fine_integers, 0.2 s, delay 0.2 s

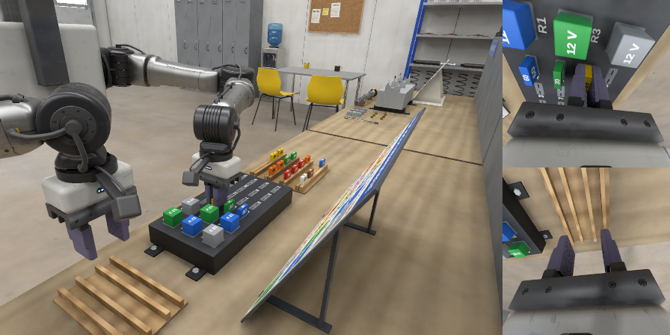R 564 -198 135, 0 0 -100, 0 -100 0, 40. L 545 80 62, 0 0 -100, -100 -1 0, 8. Base. Camera 928 -386 409, -49 77 -41, 84 55 3
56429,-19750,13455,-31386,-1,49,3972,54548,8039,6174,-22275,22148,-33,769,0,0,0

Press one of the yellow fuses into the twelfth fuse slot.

56455,-19762,13436,-31386,-2,49,3972,54547,8042,6373,-22264,22141,-10,2168,-16,-1,1
